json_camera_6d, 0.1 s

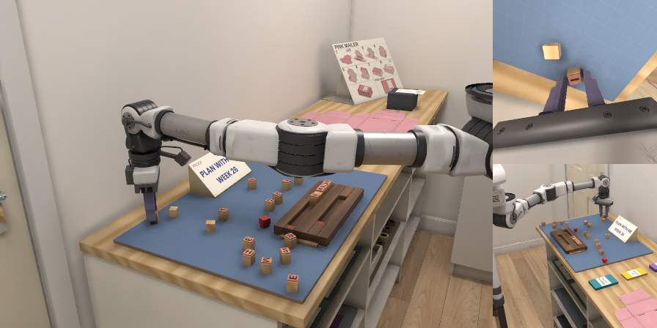R -216 110 1012, 2 93 36, 13 35 -93, 28. Base. Camera 498, -2 -93 -36
{"arm": {"position": [-0.216, 0.110, 1.012], "rotation": [0.991, -0.068, 0.111, 0.128, 0.353, -0.927], "gripper": 0.028}, "base": [0.000, 0.000, 0.000]}

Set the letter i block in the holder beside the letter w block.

{"arm": {"position": [-0.216, 0.110, 1.012], "rotation": [0.991, -0.069, 0.111, 0.128, 0.353, -0.927], "gripper": 0.000}, "base": [0.000, 0.000, 0.000]}
